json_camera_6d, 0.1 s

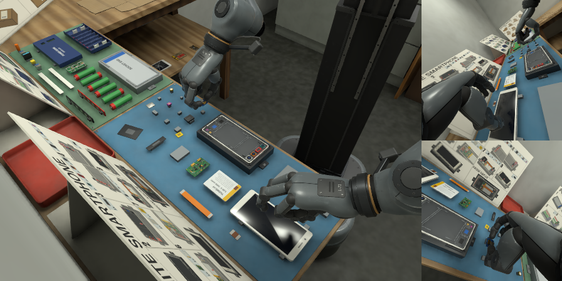R -23 -95 825, 0 67 74, -79 45 -41, 6, tips 17 29 107, 25 60 109, 6 44 69, -13 41 61. L 137 124 602, -33 58 75, 91 39 10, 60, tips 17 -8 124, 27 -84 125, 6 -85 124, -13 -41 67. Camera 604, -1 -67 -74
{"right": {"position": [-0.023, -0.095, 0.825], "rotation": [0.608, 0.584, -0.538, -0.794, 0.451, -0.408], "gripper": 0.006, "thumb": [0.017, 0.029, 0.107], "index": [0.025, 0.060, 0.109], "middle": [0.006, 0.044, 0.069], "ring": [-0.013, 0.041, 0.061]}, "left": {"position": [0.137, 0.124, 0.602], "rotation": [0.238, -0.717, 0.656, 0.915, 0.392, 0.096], "gripper": 0.060, "thumb": [0.017, -0.008, 0.124], "index": [0.027, -0.084, 0.125], "middle": [0.006, -0.085, 0.124], "ring": [-0.013, -0.041, 0.067]}}

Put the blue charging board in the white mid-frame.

{"right": {"position": [-0.002, -0.065, 0.803], "rotation": [0.601, 0.588, -0.541, -0.799, 0.446, -0.403], "gripper": 0.003, "thumb": [0.018, 0.031, 0.106], "index": [0.025, 0.057, 0.107], "middle": [0.006, 0.044, 0.069], "ring": [-0.013, 0.041, 0.062]}, "left": {"position": [0.137, 0.125, 0.602], "rotation": [0.238, -0.717, 0.655, 0.915, 0.392, 0.096], "gripper": 0.060, "thumb": [0.017, -0.008, 0.124], "index": [0.027, -0.085, 0.125], "middle": [0.006, -0.086, 0.124], "ring": [-0.013, -0.041, 0.067]}}
